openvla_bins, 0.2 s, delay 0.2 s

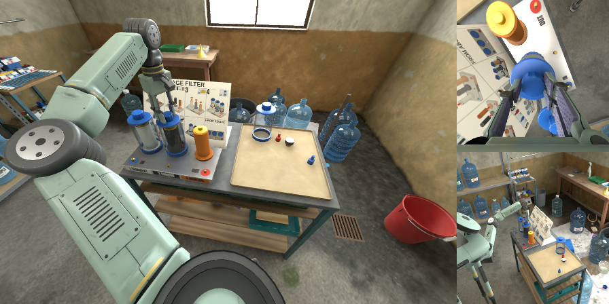R -231 -142 615, 0 71 70, -63 54 -55, 40. Camera 557, 0 -71 -70

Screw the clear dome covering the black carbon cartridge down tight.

128 128 128 127 164 165 74
